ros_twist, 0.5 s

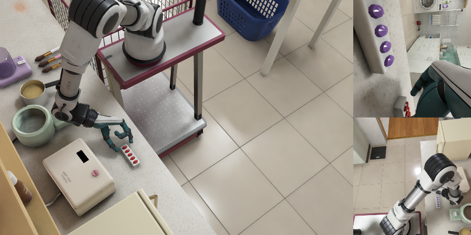R 573 -384 30, 78 2 -63, -3 100 0, 27, tips 15 18 124, 15 76 125, 6 44 74, -10 40 66. Camera 1115 -627 1121, -41 36 -84, 58 81 6

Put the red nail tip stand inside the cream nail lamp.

twist: {linear: {x: 0.007, y: 0.000, z: -0.023}, angular: {x: 0.00, y: 0.00, z: 0.01}}
gripper: {position: 0.030}
thumb: {thumb_x: 0.000, thumb_y: 0.000, thumb_z: 0.000}
index: {index_x: 0.000, index_y: 0.000, index_z: 0.000}
middle: {middle_x: 0.000, middle_y: 0.000, middle_z: 0.000}
ring: {ring_x: 0.000, ring_y: 0.000, ring_z: 0.002}
